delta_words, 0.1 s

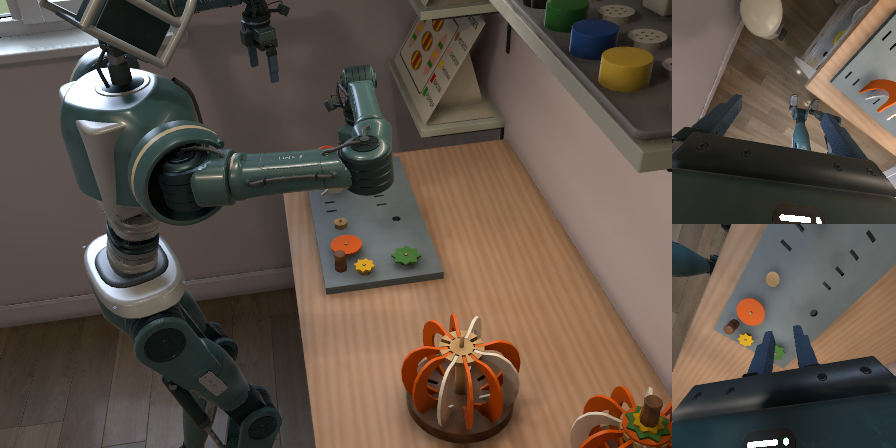R -2 859 1369, 0 100 0, 52 0 85, 27. L -242 795 1779, 0 100 0, 50 0 -87, 110. Base. Camera 1902, -4 59 81, 100 7 0

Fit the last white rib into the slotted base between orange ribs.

R left 25 down 7 away 57 ccw 15 L right 0 B500500500
